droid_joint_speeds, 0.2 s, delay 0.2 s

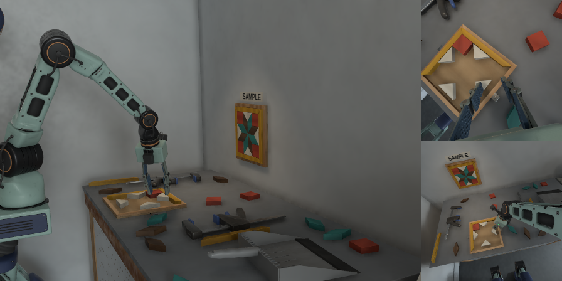R joints 53 25 54 121 -7 33 -52, 476 24 82, 19 27 -94, 81 -59 0, 51. Torso joints 307. Base. Camera 12 -1453 472, 41 90 -14, 91 -42 -3

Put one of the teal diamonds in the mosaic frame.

[0.32, -0.25, -0.26, 0.06, 0.16, 0.03, 0.20, 0.63, 0.000, 0.000, 0.000, 0.00]
